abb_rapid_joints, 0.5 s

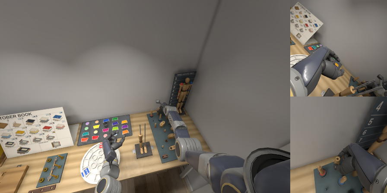R joints 8 41 4 27 5 -21 34, 705 -270 879, 32 38 -86, 77 -64 0, 8, tips 15 31 124, 16 63 125, 6 44 73, -10 40 65, -21 39 59. L joints 10 -30 -33 112 -72 -22 138, 429 49 1077, 72 -61 -34, -65 -76 0, 17, tips 15 -24 124, 15 -69 126, 6 -43 75, -10 -40 66, -22 -39 60. Torso joints 767. Base. Camera 114 -18 1633, 71 -16 -69, -21 -98 0
T_ROB_R: MoveAbsJ [8.3,41.0,3.8,26.5,4.8,-21.2,34.3], vmax, fine, tool0;
T_ROB_R: g_MoveTo 7.6;
T_ROB_R: Set_thumb [15.5,31.0,124.0];
T_ROB_R: Set_index [15.8,63.4,124.9];
T_ROB_R: Set_middle [6.5,43.8,73.0];
T_ROB_R: Set_ring [-10.0,40.1,64.8];
T_ROB_R: Set_little [-21.3,39.4,58.7];
T_ROB_L: MoveAbsJ [9.5,-29.6,-32.8,111.6,-72.3,-22.4,137.7], vmax, fine, tool0;
T_ROB_L: g_MoveTo 16.8;
T_ROB_L: Set_thumb [15.1,-24.4,124.3];
T_ROB_L: Set_index [15.4,-69.0,125.6];
T_ROB_L: Set_middle [6.4,-43.4,74.7];
T_ROB_L: Set_ring [-9.7,-40.5,66.3];
T_ROB_L: Set_little [-21.6,-39.0,59.8];
Set_torso [767.0];
Set_base [0.0,0.0,0.0];

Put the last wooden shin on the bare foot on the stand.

T_ROB_R: MoveAbsJ [7.7,37.9,4.1,40.1,3.0,-31.5,36.3], vmax, fine, tool0;
T_ROB_R: g_MoveTo 0.0;
T_ROB_R: Set_thumb [16.5,43.9,120.0];
T_ROB_R: Set_index [17.6,51.8,121.2];
T_ROB_R: Set_middle [6.5,43.9,67.2];
T_ROB_R: Set_ring [-9.9,40.0,59.6];
T_ROB_R: Set_little [-20.5,39.9,55.1];
T_ROB_L: MoveAbsJ [9.5,-29.6,-32.8,111.6,-72.3,-22.3,137.7], vmax, fine, tool0;
T_ROB_L: g_MoveTo 17.0;
T_ROB_L: Set_thumb [15.2,-24.4,124.3];
T_ROB_L: Set_index [15.3,-69.3,125.7];
T_ROB_L: Set_middle [6.4,-43.4,74.8];
T_ROB_L: Set_ring [-9.8,-40.5,66.4];
T_ROB_L: Set_little [-21.5,-39.0,59.9];
Set_base [-0.2,0.0,0.0];
